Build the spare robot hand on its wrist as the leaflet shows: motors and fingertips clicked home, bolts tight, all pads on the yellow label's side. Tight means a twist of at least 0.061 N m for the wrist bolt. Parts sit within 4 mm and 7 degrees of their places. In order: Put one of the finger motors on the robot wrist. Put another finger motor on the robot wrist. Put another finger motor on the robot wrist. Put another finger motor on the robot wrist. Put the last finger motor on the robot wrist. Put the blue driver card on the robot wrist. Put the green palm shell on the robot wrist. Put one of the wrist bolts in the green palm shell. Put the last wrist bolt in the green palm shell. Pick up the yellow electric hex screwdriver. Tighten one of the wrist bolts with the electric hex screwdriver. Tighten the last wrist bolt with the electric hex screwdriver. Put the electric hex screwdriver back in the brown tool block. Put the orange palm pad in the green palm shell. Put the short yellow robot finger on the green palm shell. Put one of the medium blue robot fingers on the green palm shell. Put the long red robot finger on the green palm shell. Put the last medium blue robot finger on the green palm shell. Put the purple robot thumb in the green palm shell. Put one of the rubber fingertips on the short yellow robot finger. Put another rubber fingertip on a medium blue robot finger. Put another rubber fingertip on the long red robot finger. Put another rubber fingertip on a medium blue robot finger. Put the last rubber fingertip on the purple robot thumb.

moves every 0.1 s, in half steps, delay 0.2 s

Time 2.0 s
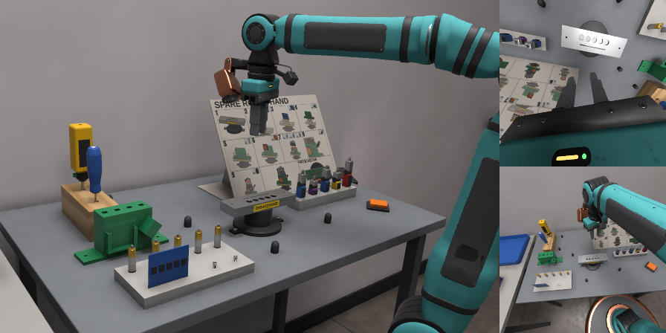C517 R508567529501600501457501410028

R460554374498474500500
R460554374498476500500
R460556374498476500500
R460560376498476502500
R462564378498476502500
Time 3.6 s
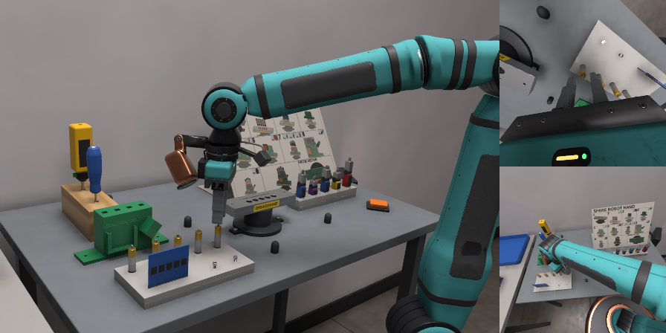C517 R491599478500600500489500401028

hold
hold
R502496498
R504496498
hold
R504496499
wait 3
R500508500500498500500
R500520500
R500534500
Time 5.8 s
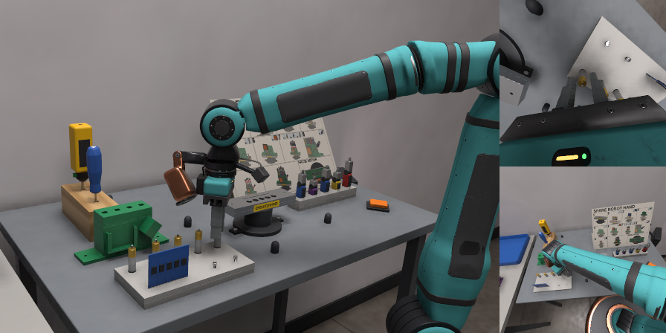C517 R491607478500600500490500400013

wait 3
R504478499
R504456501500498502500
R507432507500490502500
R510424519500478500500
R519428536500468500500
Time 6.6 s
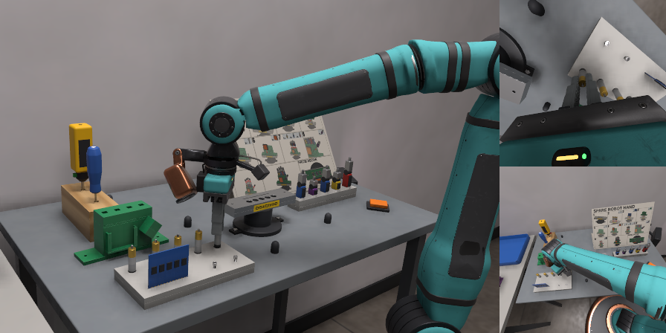C517 R491603479500600500491500400013

R525438551500460500500
R532454564500454500500
R535464570500452500500
R538474574502452500500
R538480576502452500500
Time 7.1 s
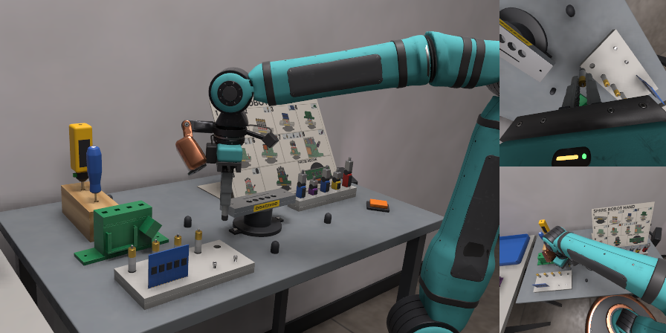C517 R495590488500600500517500401013

R538484578502452500500
R538486578500452500500
R538492574502456500500
R533500566502462500500
R524510549502474498500
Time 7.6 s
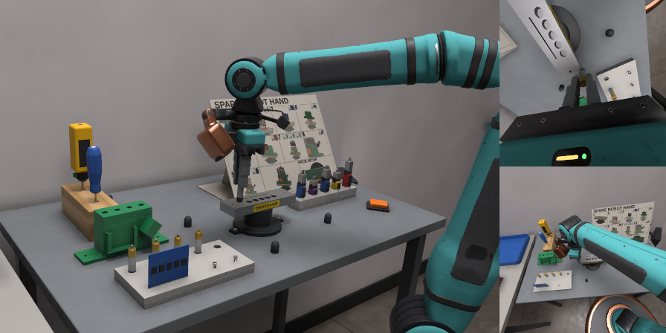C517 R503587504499600499550500413013

R516516532502484498500
R510514517
hold
hold
hold
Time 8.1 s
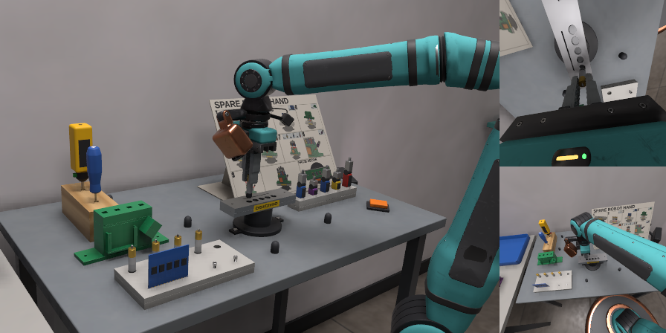C517 R507589513500600500563500422013

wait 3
R502500498498500502500
R502502498
R502506498
R502508498
R502512498
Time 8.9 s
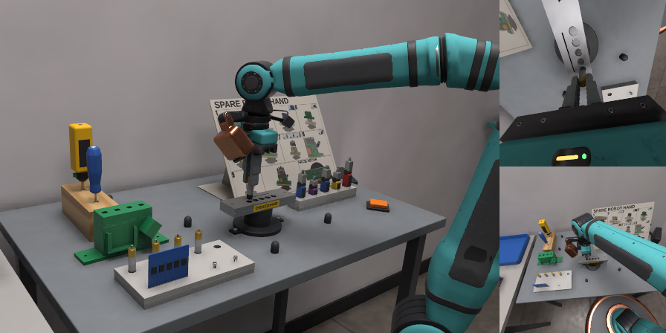C517 R507590513500600500563500422013

R502516498
R502520498
R502520500
R502520500
R502518500
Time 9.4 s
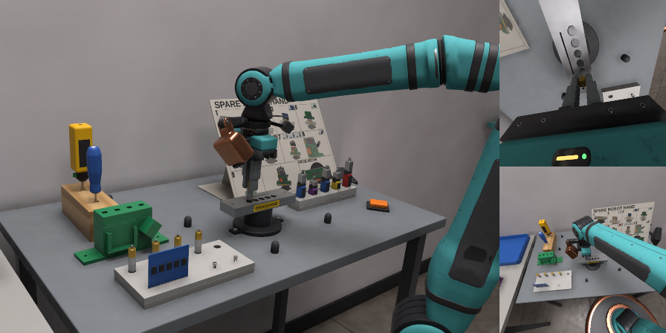C517 R507594513500600500563500422013

R502518498
R502514498
R502504498
R502494498
R502490498
hold
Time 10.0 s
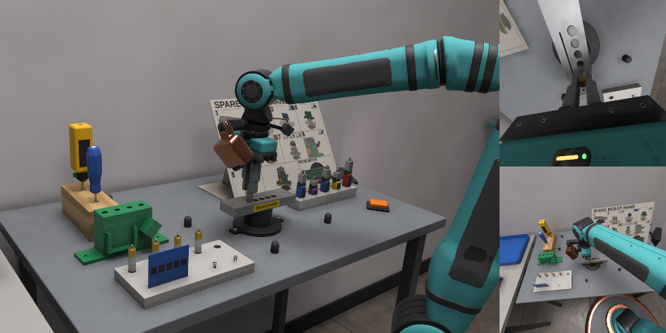C517 R507594513499600500563500422013

hold
hold
R502490498500500500515
hold
R502494500
hold
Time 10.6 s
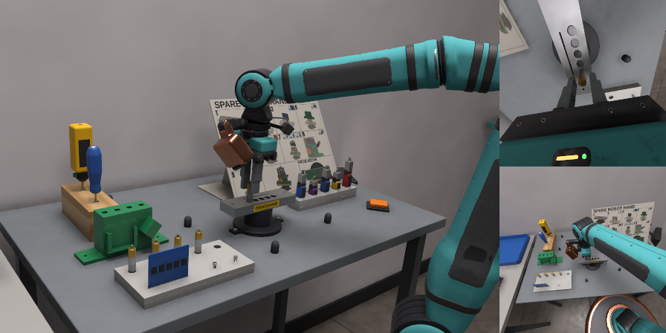C517 R507593513499600500563500422028

R502500500
hold
hold
R502482500
R502464498
R499446492
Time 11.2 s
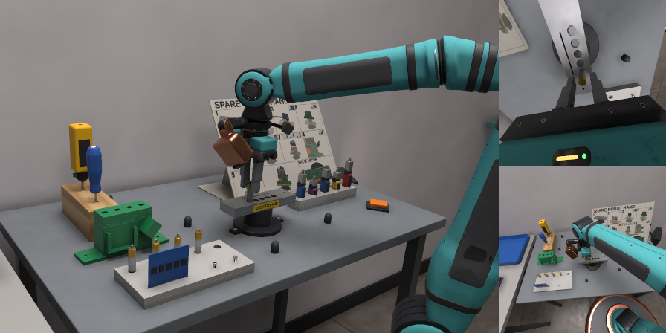C517 R507593513500600500563500422028

R492440481
R476452457
R461472432
R448496410
R441512399
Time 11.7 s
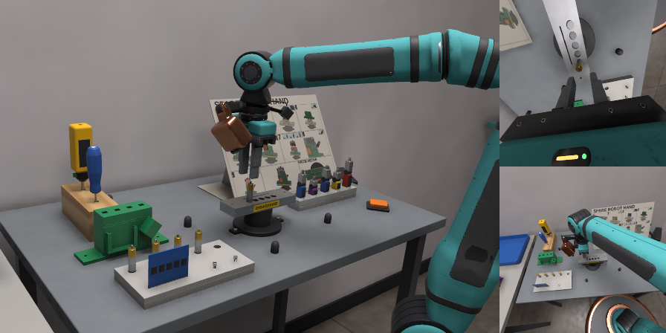C517 R503583507499600500563500422028

R438524393
R438530391
R438534393
R440538395
R448544408
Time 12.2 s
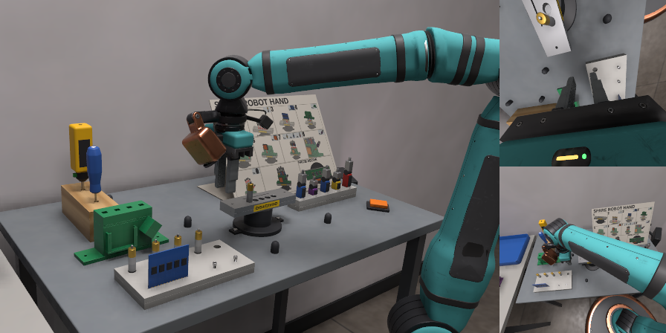C517 R490588486500600500563500422028

R458546425
R474542451
R486534471
hold
R499510496500500500500
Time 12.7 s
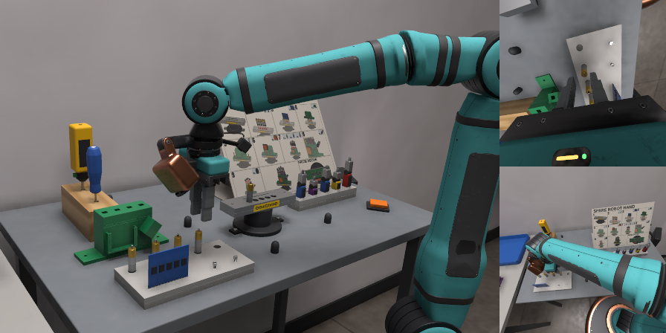C517 R482597471500600500563500422028

hold
hold
hold
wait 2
R504508499
R504518498
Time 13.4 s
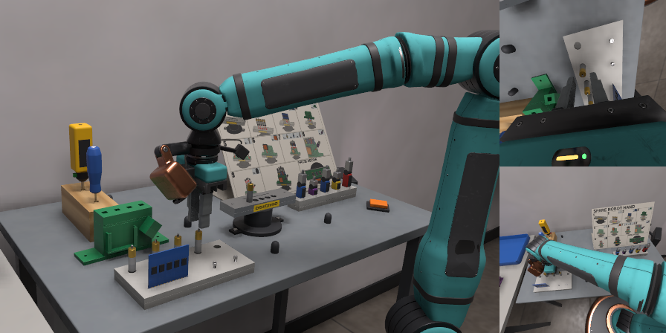C517 R482598471500600500563500422028

R504532498
R502540498
R502536500
R502528500
hold
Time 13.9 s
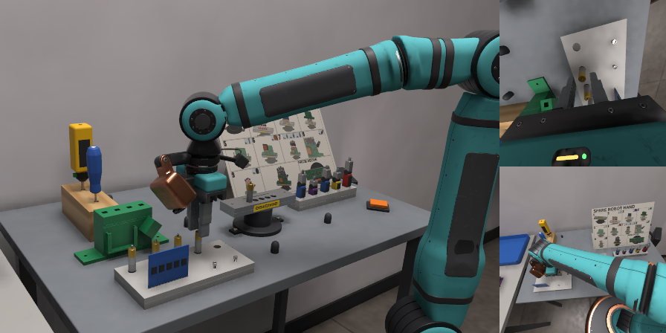C517 R482605471500600500563500422028

hold
R504500499
R504498499500500500472
hold
R502498500
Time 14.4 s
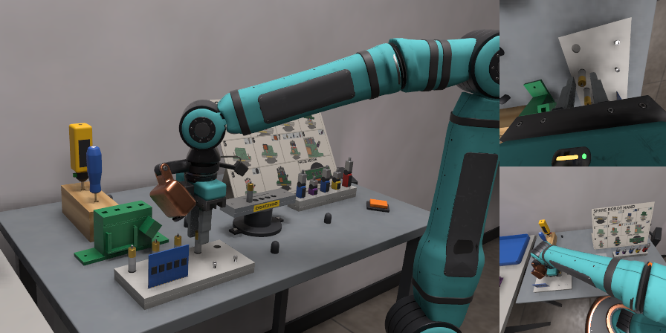C517 R482607471500600500563500422026

hold
hold
hold
R502480500
R504460501
R512432513
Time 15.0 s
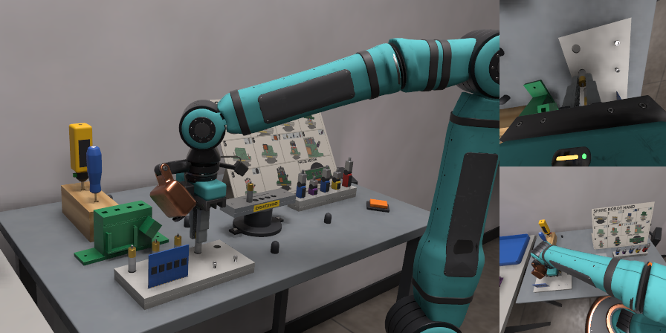C517 R482607471500600500563500422013

R520414528
R535410550
R547414571
R557424585
R562430593
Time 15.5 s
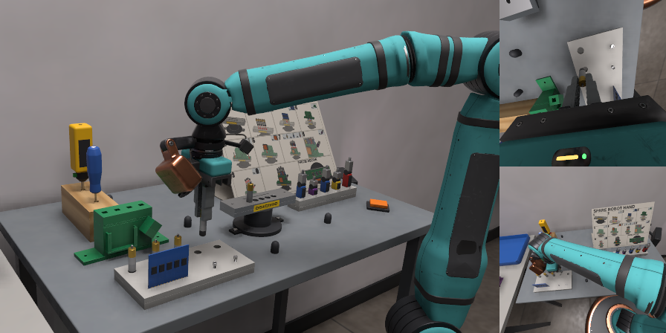C517 R485593476500600500563500422013

R565436597
R567440598
R567444600
R567450602
R565464597
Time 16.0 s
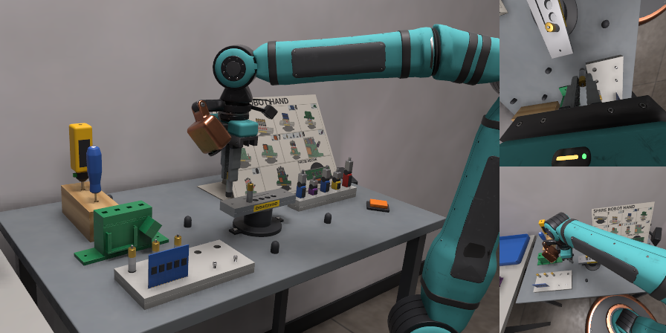C517 R498579496500600499563500422013

R557482587
R545512565
R530542543
R515568520
R505580509
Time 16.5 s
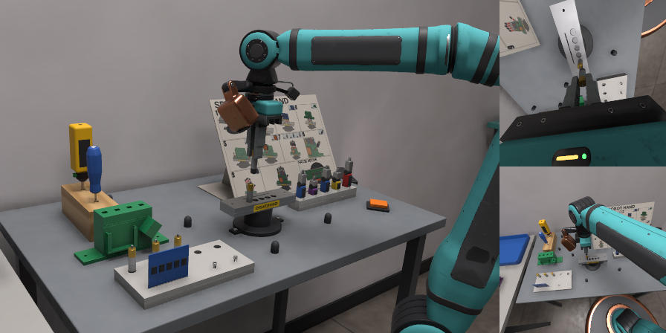C517 R509575514500600500563500422013

R502570502
R502550500
R502526498
hold
hold
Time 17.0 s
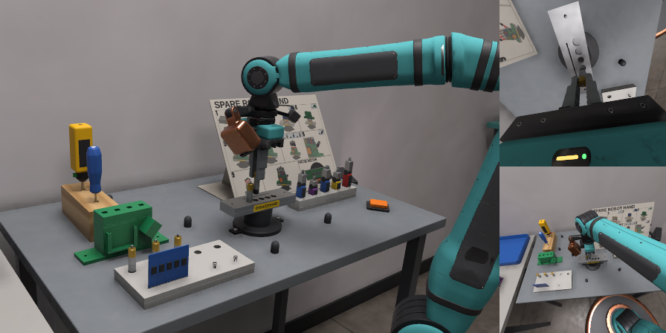C517 R510589516500600500563500422013

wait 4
R502498500
R502500500498500500500
R502504500
R502506498
R502512498
R502516498
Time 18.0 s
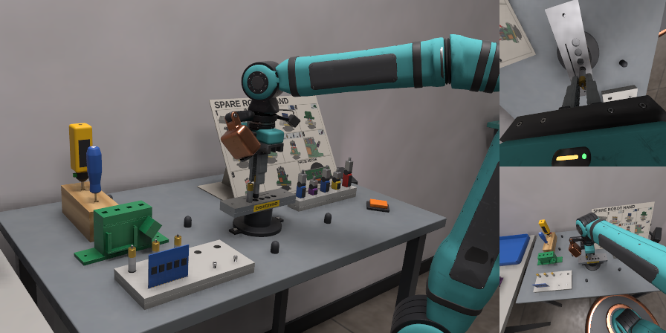C517 R510590516500600499563499422013

R502520500
R502522500
R502520498
R502518498
R502516498
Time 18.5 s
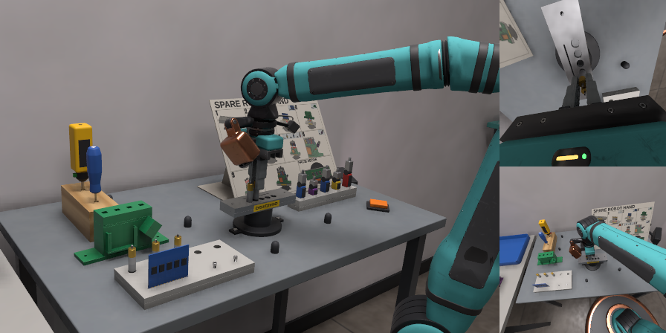C517 R510594516500600499563499422013

R502514498
R502504498
R502492498
R502490498
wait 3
R502490498500500500515
hold
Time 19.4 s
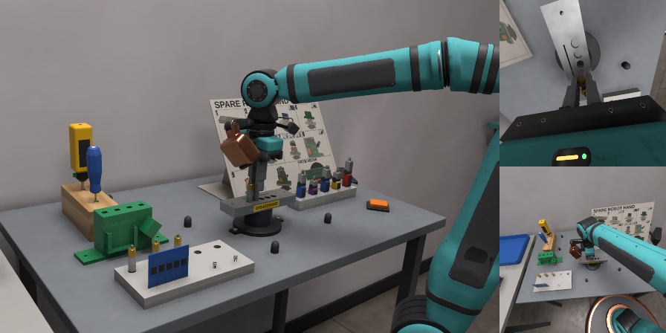C517 R510594516500600500563500422012

hold
R502498500
hold
hold
hold
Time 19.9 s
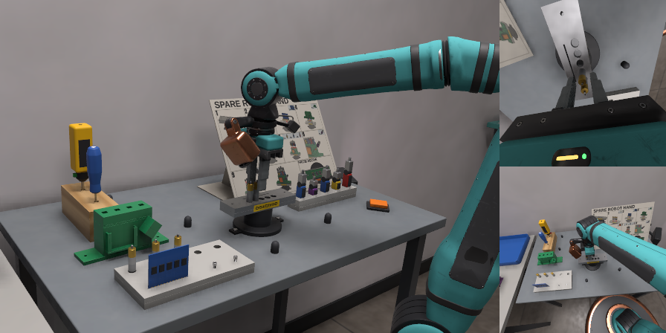C517 R510593516500600500563500422027

R502478500
R502460498
R495438491
R487434477
R465444450
R448464424
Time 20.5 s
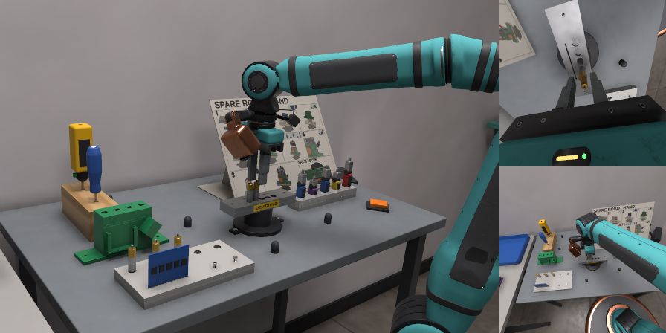C517 R510587515500600500563500422027

R431486404
R426502394
R424514391
R423522389
R424526391
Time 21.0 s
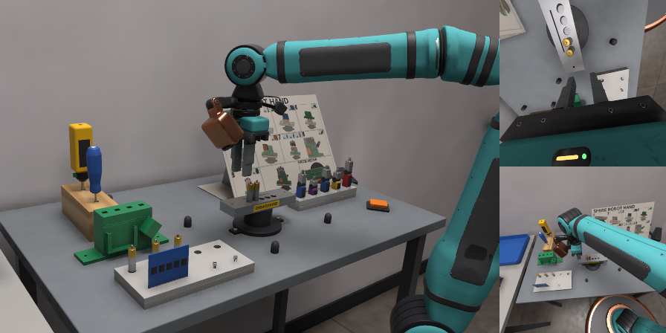C517 R498582498501600500563500422027

R424528391
R426532392
R428538394
R436546407
R448552424
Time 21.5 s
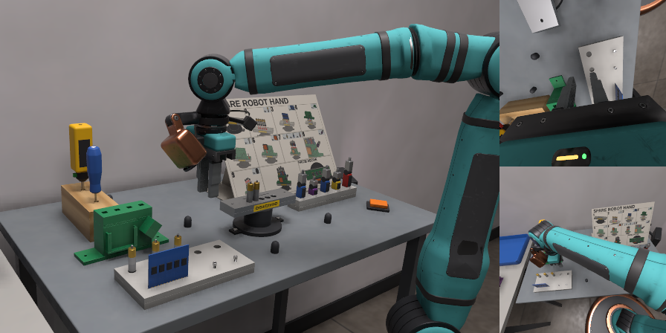C517 R482587476501600500563500422027

R465548450
R482538472
R495524489
hold
hold
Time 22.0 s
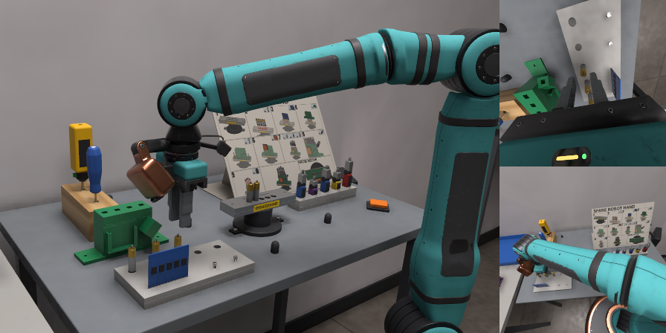C517 R473597463501600500563500422027

hold
hold
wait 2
R502508500
R502520500
R502534500
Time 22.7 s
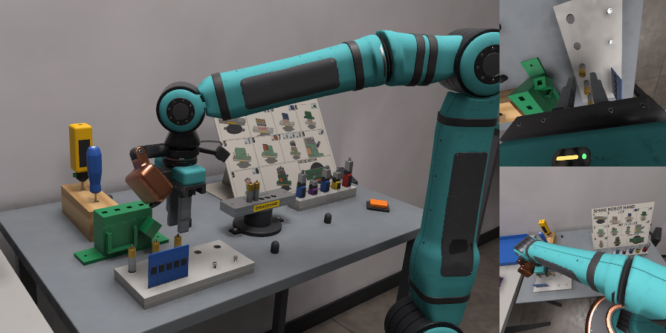C517 R472598463500600500563500422027

R502540498
R502536498
R504526499
R502514500
hold
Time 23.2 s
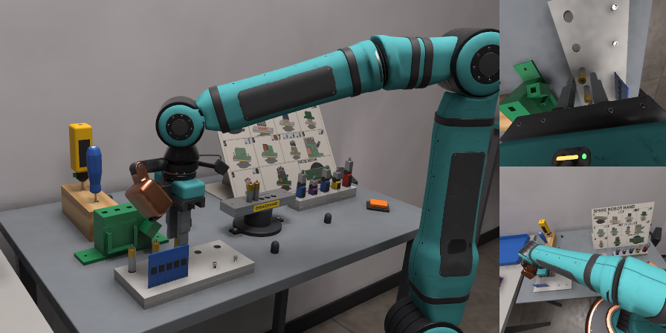C517 R472606463500600500563499422027

hold
hold
R504498499502500502472
hold
hold
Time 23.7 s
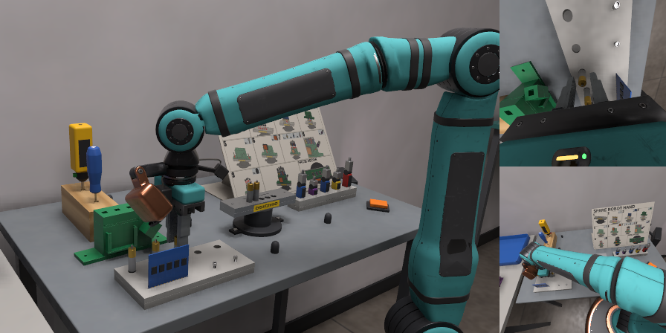C517 R472607463500600500563500422015

R502498500500498500500
hold
hold
hold
R502478500
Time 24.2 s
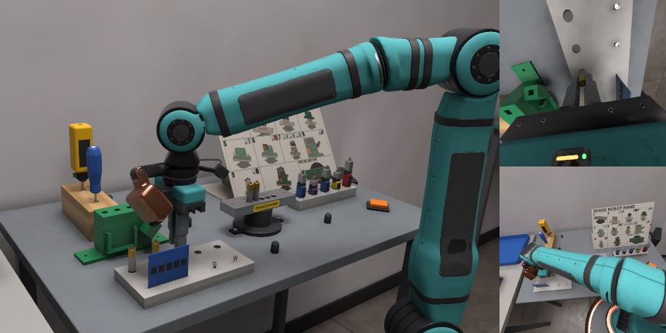C517 R472607463500600500564500423013

R504456501
R512428513
R524410529
R543408551
R557412571
R567426586
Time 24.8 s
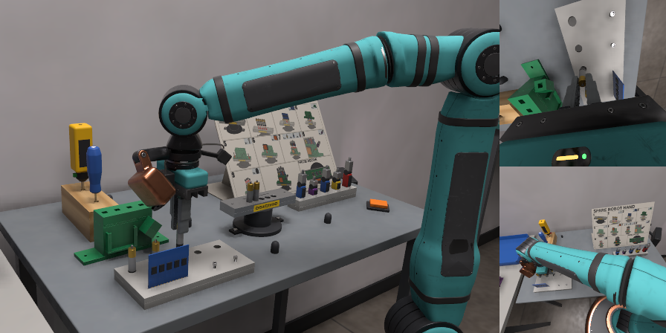C517 R474596466500600500564500423013

R572434594
R577444597
R579448601
R580452603
R580454603
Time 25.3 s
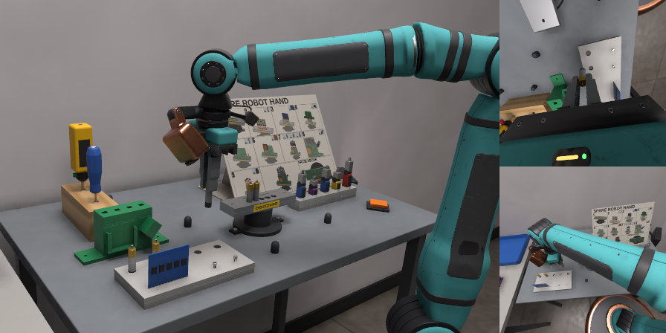C517 R488581484499600499564500423012

R580458603
R580462603
R579474601
R575492595
R558522573
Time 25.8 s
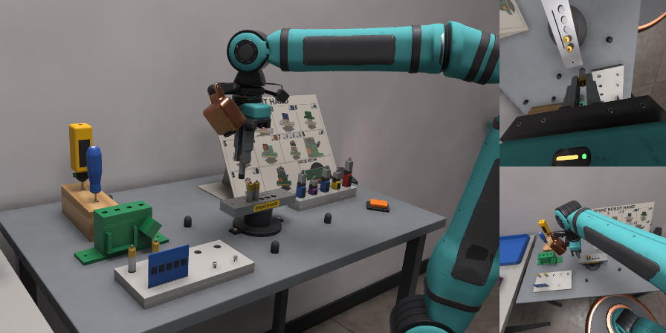C517 R505572506499600499564500423012

R539550550
R519576526
R509584511
R504574503
R502552500
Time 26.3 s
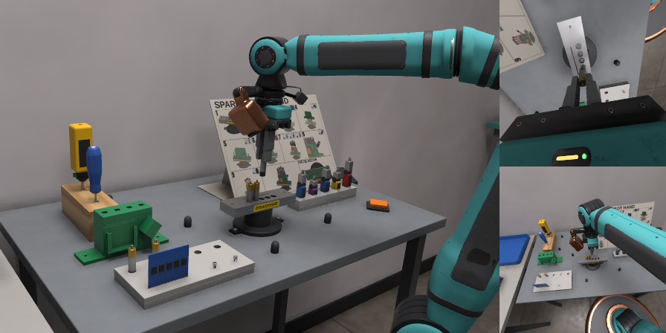C517 R514580519500600500564500423012

R502528498
hold
hold
hold
R502498500
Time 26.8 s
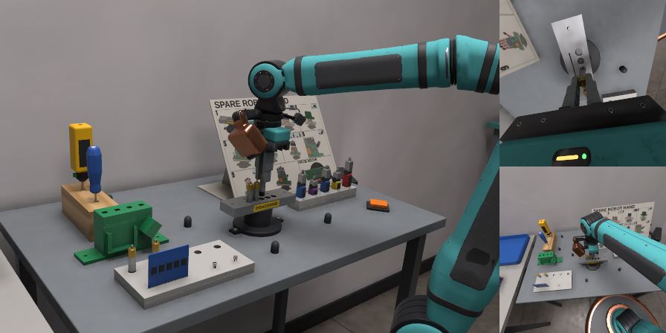C517 R514589519500600500564500423012

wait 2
R502500498
R502500498498500500500
R502504498
R502506500
R502512500
R502516500
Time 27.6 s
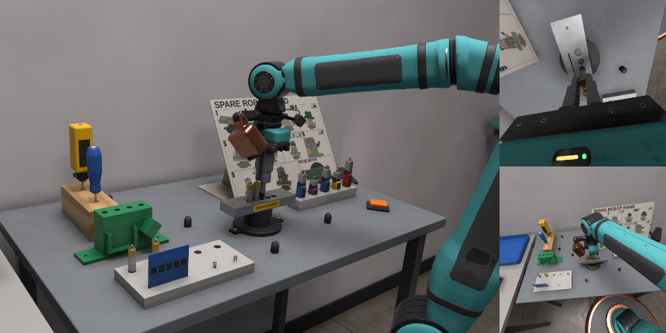C517 R514590519500600499564500423012

R500520500
R500520500
R502520498
R502518498
R502518498
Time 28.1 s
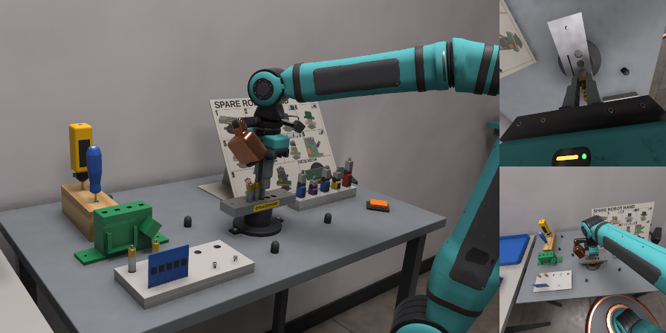C517 R514594519500600499564500423012

R502514500500500500500
R502504500
R502494500
R502490500
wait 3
R502490500500500500515
hold
hold
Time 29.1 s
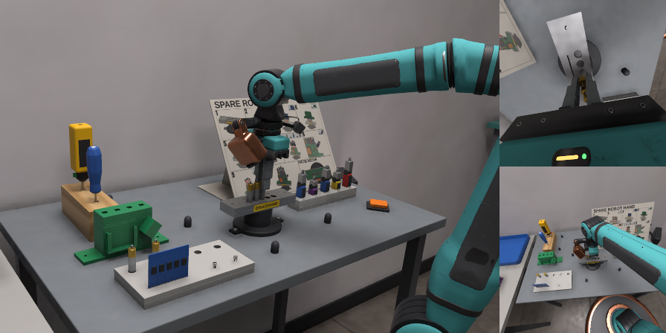C517 R514594519500600499564500423012

hold
R502500498
hold
hold
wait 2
R502478500
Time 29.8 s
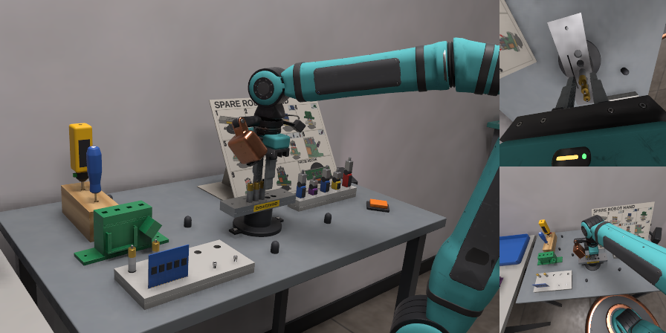C517 R514593519500600499564500423027

R500456498
R493434489
R481428474
R459440447
R437460419
R421482401
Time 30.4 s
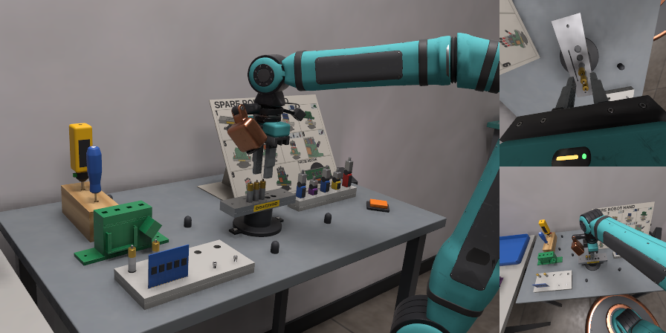C517 R512583517500600499564500423027

R416500392500500500500
R413512390
R413518388
R413520388
R415522388
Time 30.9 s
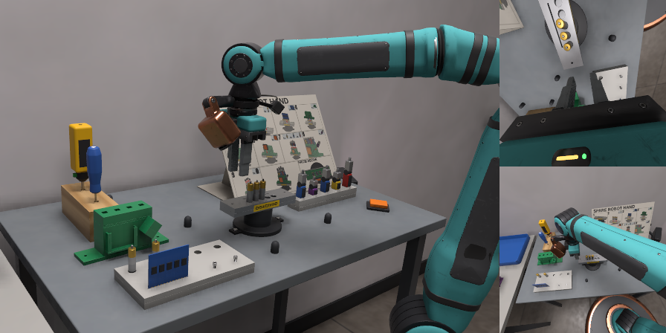C517 R496581496500600500564500423027

R415524390
R415524390
R414530392
R418536393
R425546405
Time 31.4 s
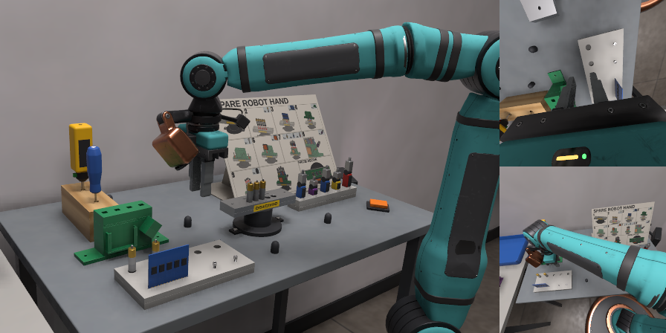C517 R477586473500600500564500423027

R440552421
R461550446
R478540471
R492524487
R499510496
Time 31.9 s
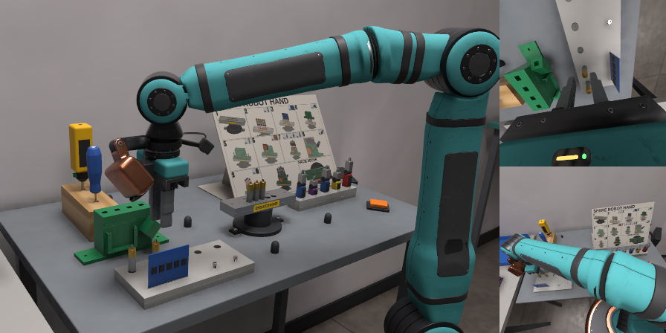C517 R464596456500600500564500423027

hold
hold
R502498500
hold
hold
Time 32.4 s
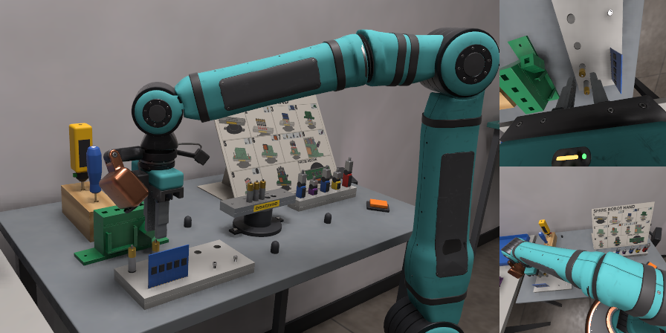C517 R463598456500600500564500423027

R502508500500502500500
R502520500
R502534500
R502542500
R502536500
R502526500
R502514500
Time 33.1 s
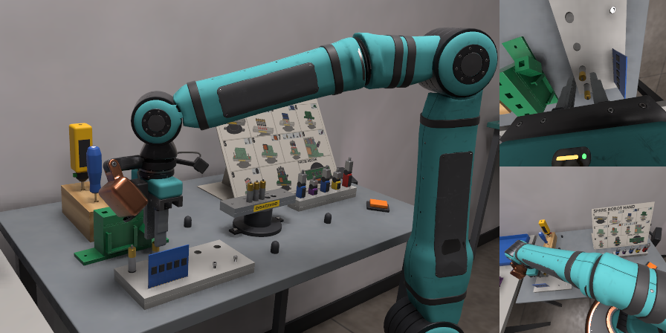C517 R463604456500600500563500422027

hold
hold
hold
R504496499500500500472
hold
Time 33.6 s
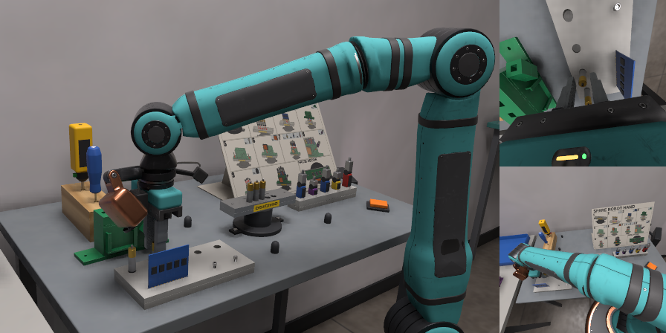C517 R463607456500600500563500422027

hold
R502498500
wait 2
R502476500
R504454501
R514426514
